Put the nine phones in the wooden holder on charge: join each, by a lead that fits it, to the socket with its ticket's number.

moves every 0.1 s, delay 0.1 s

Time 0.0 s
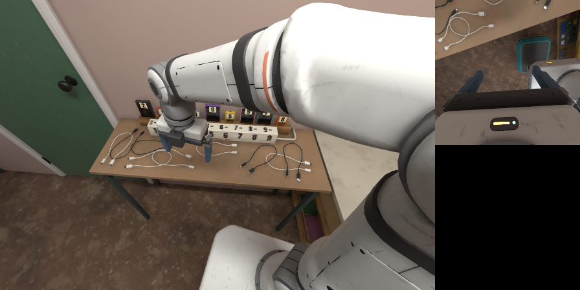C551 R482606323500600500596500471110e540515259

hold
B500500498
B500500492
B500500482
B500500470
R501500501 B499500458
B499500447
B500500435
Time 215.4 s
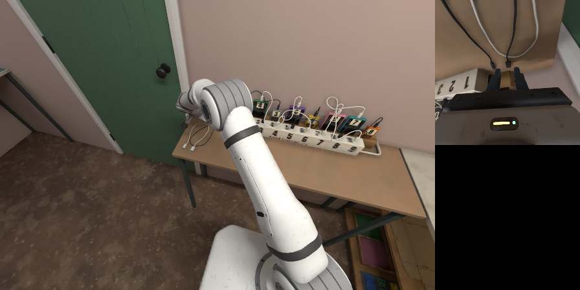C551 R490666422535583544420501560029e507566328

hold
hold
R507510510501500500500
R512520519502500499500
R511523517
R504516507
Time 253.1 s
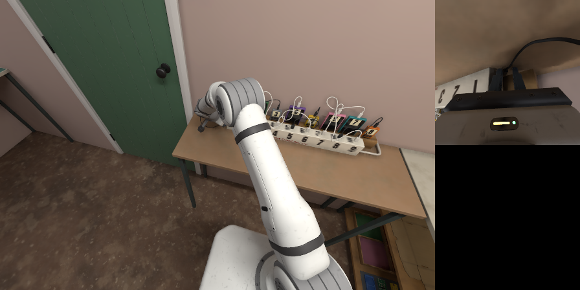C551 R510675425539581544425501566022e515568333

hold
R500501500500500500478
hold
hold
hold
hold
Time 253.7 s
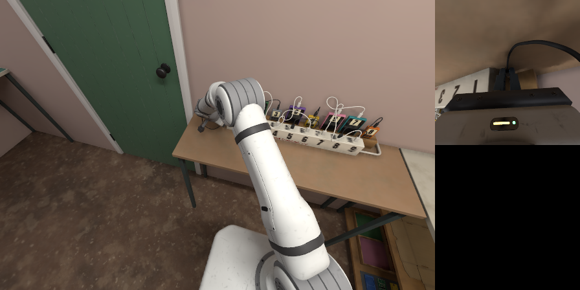C551 R510675425539581544425501566008e515568333

hold
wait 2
R497499496
R494498491
R487497482
R484499476
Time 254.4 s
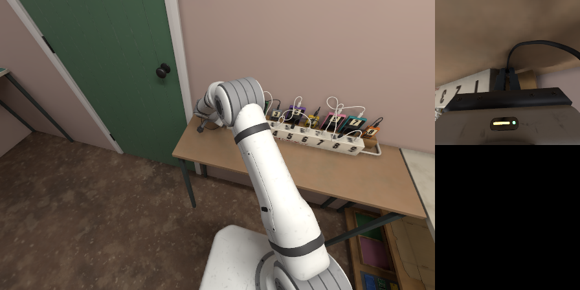C551 R509674424539581544425500566008e514567332

R485500477
R490502482500500500515
R495501491500500500506
hold
R500500500
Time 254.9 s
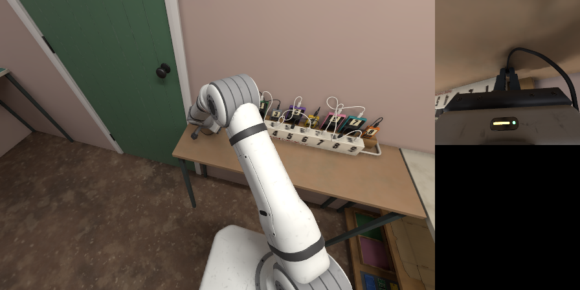C551 R503675414539581544424500565008e510563328

hold
hold
hold
hold
hold
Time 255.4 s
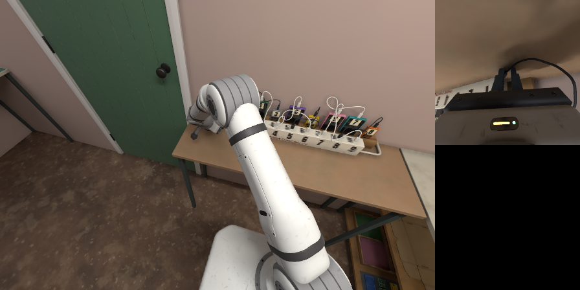C551 R503675414539581544424500566014e510563328

hold
hold
hold
hold
hold
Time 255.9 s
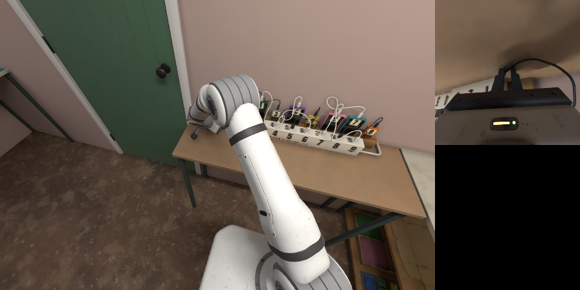C551 R503675414539581544424500566014e510563328

hold
hold
hold
hold
R501498499500505500508
R502497498500509500500
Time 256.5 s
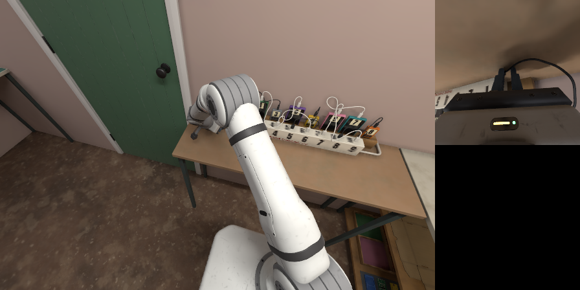C551 R503675414539581544424500566014e510563328

R503498499500513500500
R505500501500514500500
R508501505500514500500
R510501507500512500500
R509501506500507500500
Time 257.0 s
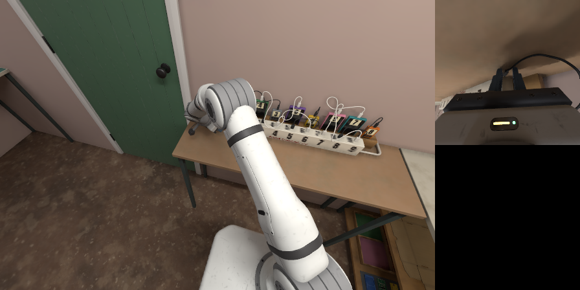C551 R505674415547581535440500580022e509567330

R506502503
R503501501
R502501500
hold
R501501501500500500478
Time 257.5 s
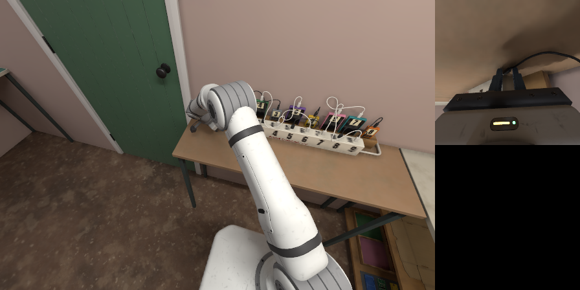C551 R508675416549581532445500584022e510569331

hold
hold
hold
hold
R500501500
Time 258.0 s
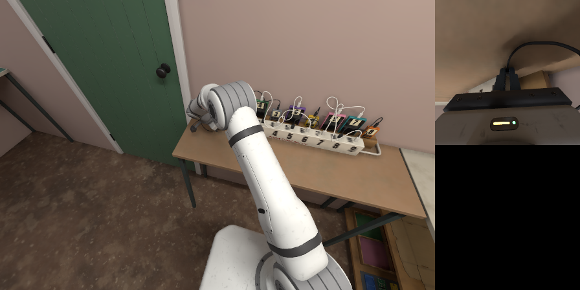C551 R508675417549581532445500584008e510569332

hold
hold
hold
hold
hold
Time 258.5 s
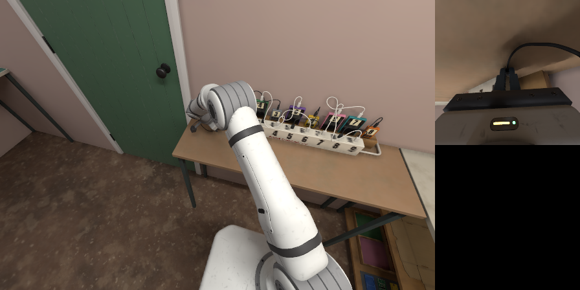C551 R508675417549581532445500584008e510569332

hold
hold
hold
R500501500500500500514
R500501500500500500505
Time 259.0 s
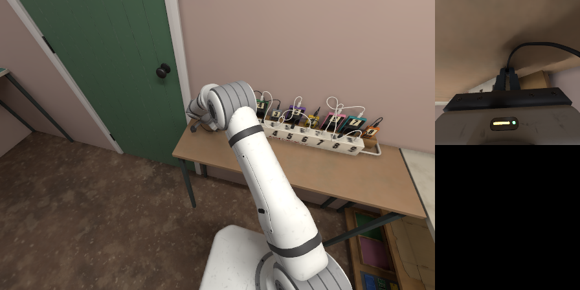C551 R508675417549581532445500584008e510569332

hold
hold
hold
R501501501
R503500502
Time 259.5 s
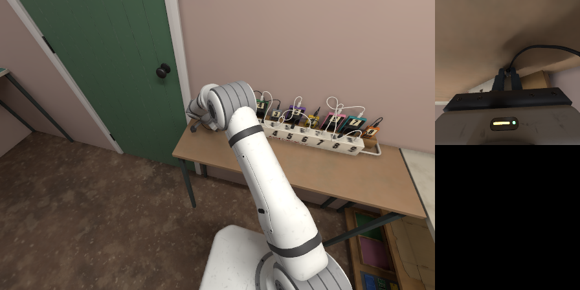C551 R508675417549581532445500584013e510569332

R504500503
R504501504
hold
hold
R501501501500500500487
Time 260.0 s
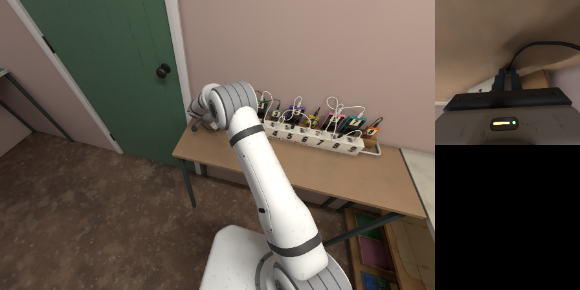C551 R509675418549581532445500584013e511569332

hold
hold
hold
hold
hold
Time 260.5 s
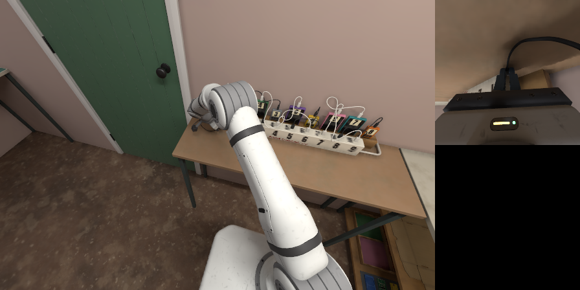C551 R509675418549581532445501584008e511570332

hold
hold
hold
hold
R494493492
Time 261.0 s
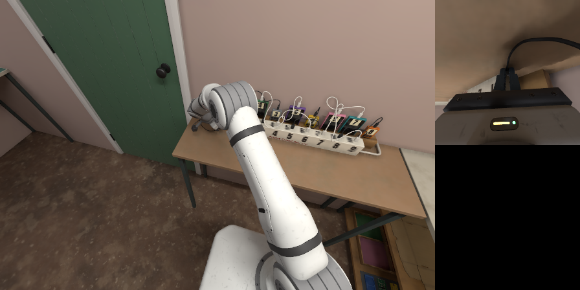C551 R509675418549581532445501584008e511570332

R487486484500501502500
R486482480500504513500
R491484481500507524500
R496485484501510531500
R496486484502512533500
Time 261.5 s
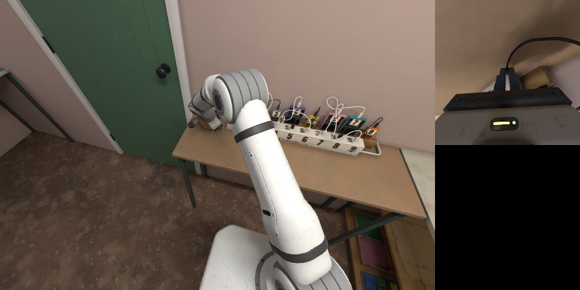C551 R505668410532590529452489587008e513559326

R496485485504515532500
R498484486507517530500
R500482486509519528500
R501480487511520526500
R503477488513522522500
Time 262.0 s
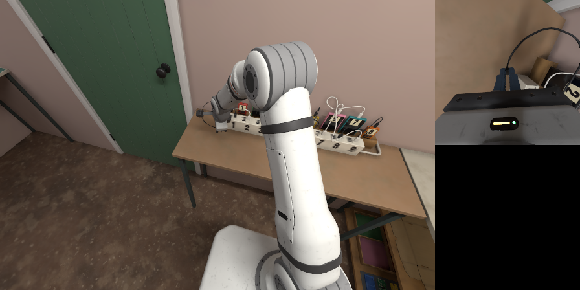C551 R504660402491592538493462592008e527542317

R502477488514523519500
R501481489512519513500
R502486492509515508500
R503488495508513504500
R504488494508512504500
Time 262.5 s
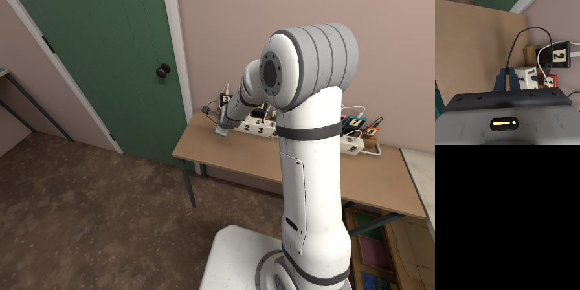C551 R506651397485579560534447578008e531533306

R505484494509515505500
R506476495513521506500
R509469496516527505500
R513465499516530505500
R516463505515530507500
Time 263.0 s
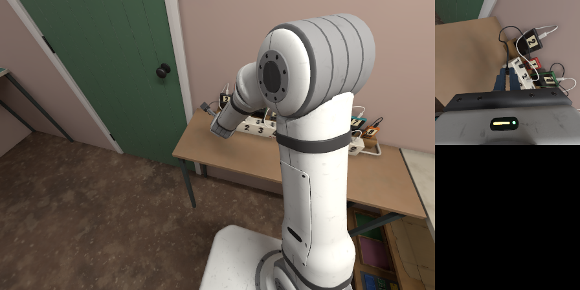C551 R509639394504562578562437547008e529528298

R518462513514530510500
R520465522513529513500
R522473533512526516500
R523487542511521519500
R521503546508516521500
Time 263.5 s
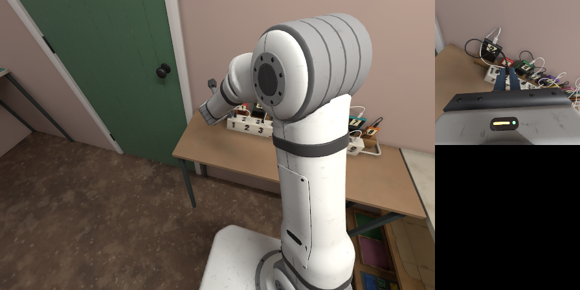C551 R520622404533549581586450495008e527528297

R518517547506511522500
R515526546504507523500
R516529541503505522500
R520525531501504520500
R520519520500503516500
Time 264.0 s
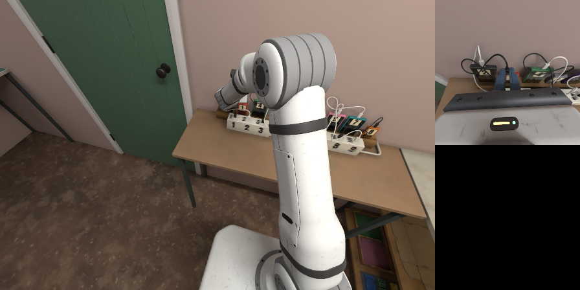C551 R529633427527554579596487476008e530538313

R516512509499502510500
R510508502499501505500
R505505499
R502504499500500501500
hold
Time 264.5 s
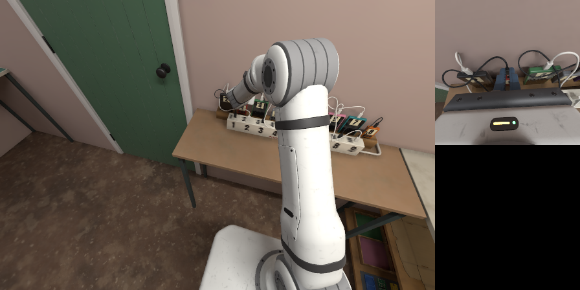C551 R535639430522558578596499473008e535541318

hold
hold
R500504499
R500508499
R499509500
R499506500
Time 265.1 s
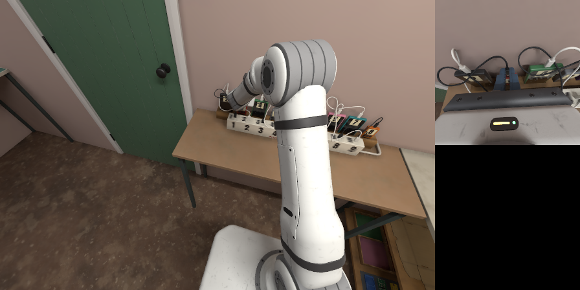C551 R535641430522558578596500473008e535542319

R500505500
R500506500
R500509500
R501511500
R501511500
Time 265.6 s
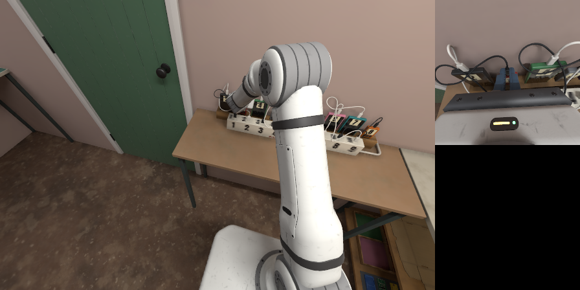C551 R535643431522557579596500473008e534544321

R501510500
hold
R500507499
R500503499
R500500499
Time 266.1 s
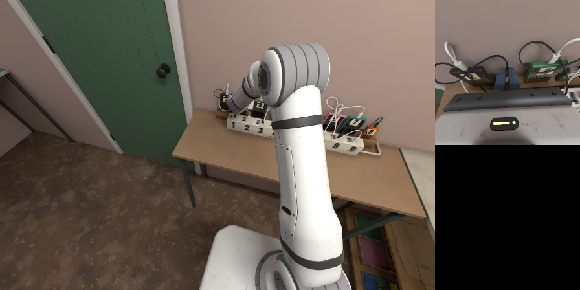C551 R535644431522557579596500473008e534544321

R500499500
hold
hold
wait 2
R500501500
R500503499
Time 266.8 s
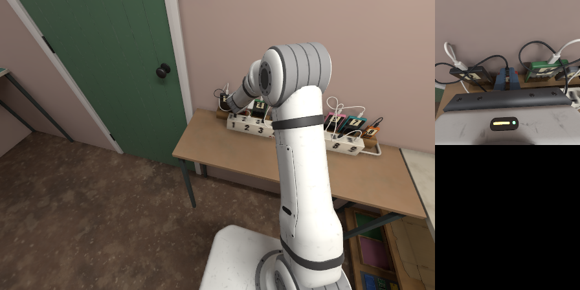C551 R535644430522558578596500473008e534544320

R500506499
R500508499
hold
hold
R500504499
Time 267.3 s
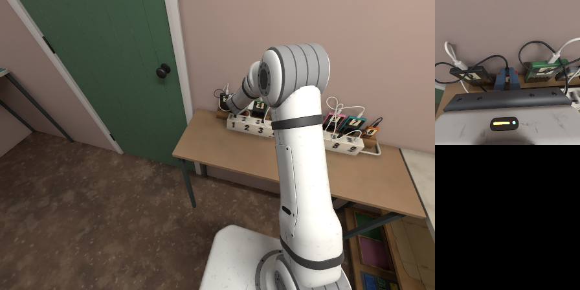C551 R535644431522557579596500473008e534544321

R500500499
R500499499
hold
hold
hold
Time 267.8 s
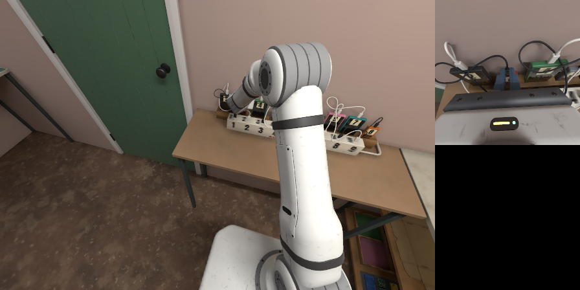C551 R535644430522558578596500473008e534544320

R500499500500500500514
R500499500500500500510
hold
hold
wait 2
R497493489
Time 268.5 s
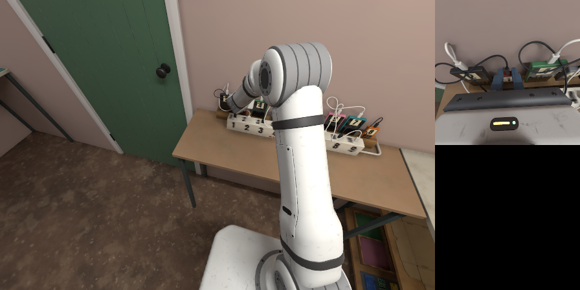C551 R535644430522558578596500473018e534544320

R493486478
R490480464500497499500
R489481456499495498500
R490483452499493498500
R493485453500493498540
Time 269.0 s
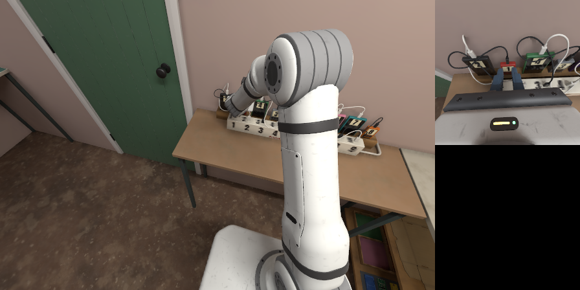C551 R531637417520558579597498477018e534535310

R506487455501495498540
R518488458501497499540
R530488463502499500540
R537488467502500500540
R541488469503502500535
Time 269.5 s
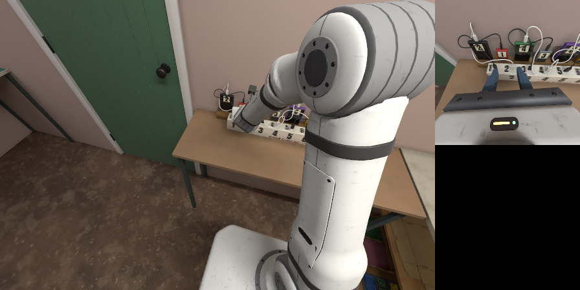C551 R536630395515556581599496485045e539523292

R543487470503504500500
R543488472503505501500
R543490474503505501500
R540491476503505501500
R536491479502505500500
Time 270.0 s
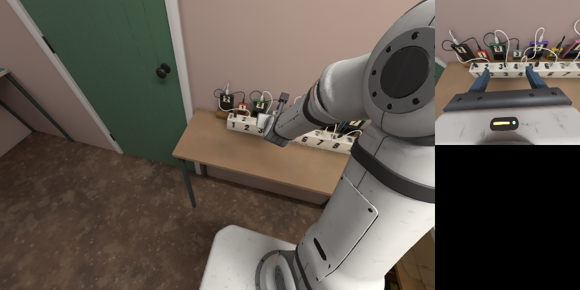C551 R558624380519552583598499479080e548517277

R526493485502505500500
R516496491
R508499497
R503500499500501500500
hold
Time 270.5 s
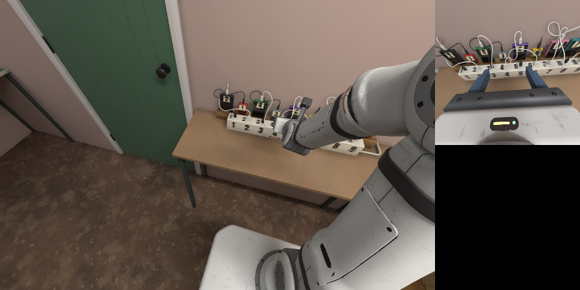C551 R570621373523550584596500474080e550516270

hold
hold
hold
hold
hold
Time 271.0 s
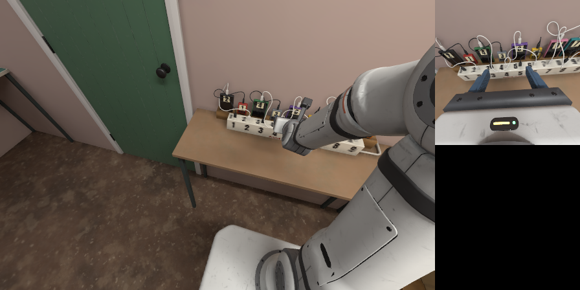C551 R570621373524550584596500473080e550516270

hold
hold
hold
hold
hold
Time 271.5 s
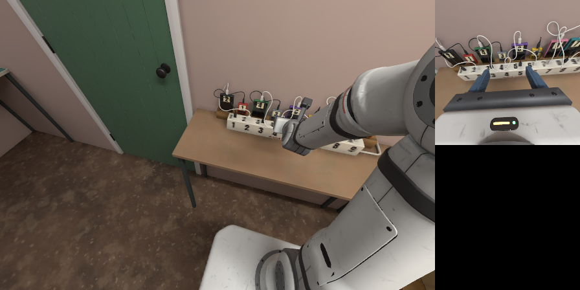C551 R570621373524550584596500473080e550516270

done
